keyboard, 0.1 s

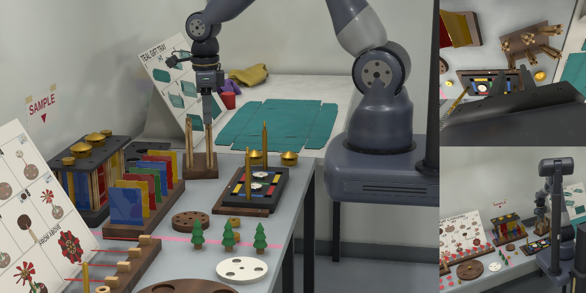R -45 467 1736, 0 100 0, -3 0 100, 34. Base. Camera 620, -1 30 95, 100 3 0

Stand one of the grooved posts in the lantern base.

> d1 f5 s1
